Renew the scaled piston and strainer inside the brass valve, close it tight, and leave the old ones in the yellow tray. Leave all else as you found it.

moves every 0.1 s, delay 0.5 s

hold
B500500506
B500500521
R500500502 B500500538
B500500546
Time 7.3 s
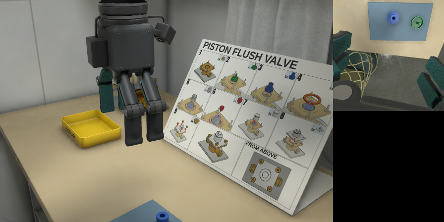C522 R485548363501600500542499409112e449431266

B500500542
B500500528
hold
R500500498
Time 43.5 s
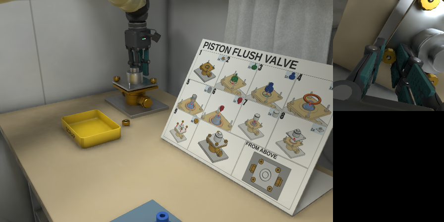C522 R476578545502600500444501417021e444494432

R500499501501451500500
R500499501501451500500e501503499
R500499501501450500500
R500499501501450500500e501503499
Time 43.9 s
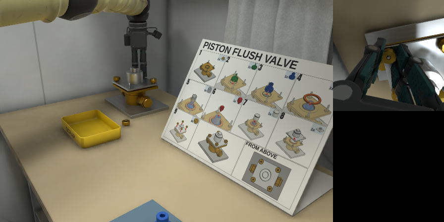C522 R476578545500600500520500402021e451505428

R500499501501450500500
R500499501501450500500e502504497
R499499501501450500500
R499499501501450500500
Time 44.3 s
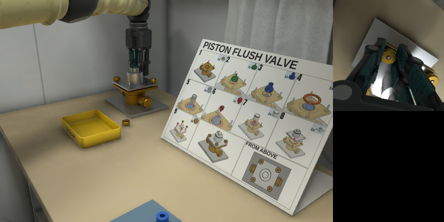C522 R476578545500600499581500442021e451507428

R499499501501450500500e502503499
R499499501501450500500
R499499501501450501500
R499499501501451501500
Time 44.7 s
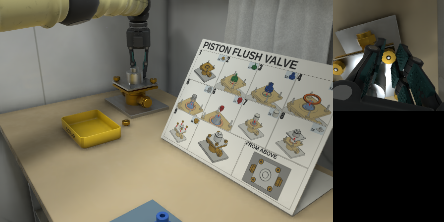C522 R477578545500600499599500514021e451508428

R499499501501451500500e502503500
R499499501501451500500
R499499501501451500500
R499499501501451500500e502502498
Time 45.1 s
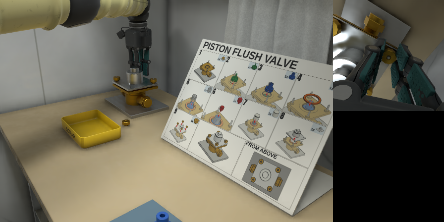C522 R477578545500600499562500579021e451509428

R499499501501450500500
R499499500501454500500
R499499500501472500500
Re503503498
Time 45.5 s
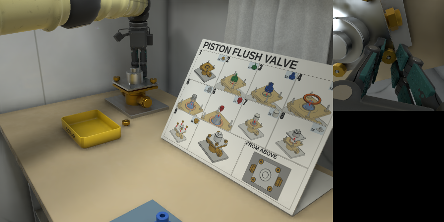C522 R477578545500600499491501600021e451510428

hold
R499499500500500501500
hold
hold
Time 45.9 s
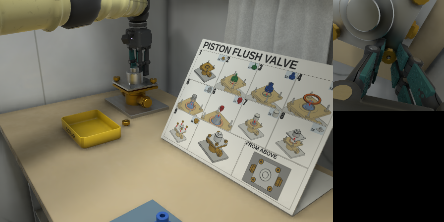C522 R477578545501600499429501571021e451510428

R500499501501503500510
R500499501500509500509
R500499500500525501500
R500500500500541501500
